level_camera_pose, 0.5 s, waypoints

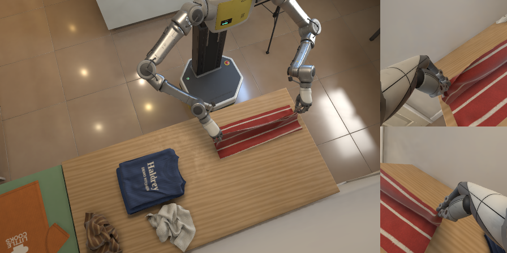R 172 1530 472, 30 94 -15, 47 -29 -83, 0, tips 18 45 135, 27 53 135, 7 52 136, -11 51 132. L 640 1531 638, -9 95 -30, -15 28 95, 0, tips 18 -47 133, 27 -52 135, 5 -54 136, -11 -52 132. Base. Camera 2459, 0 94 33, 100 0 0
R543883368530594485547471417000t500500500i500500500m500500500r500500500 L660883410491595470485528595000t500500500i500500500m500500500r500500500 B500500500

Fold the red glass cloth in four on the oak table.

R541891375529592473547462420000t503523490i495487495m499492496 L657891417498592461486538591000t501484494i495512495m501507496r500499500
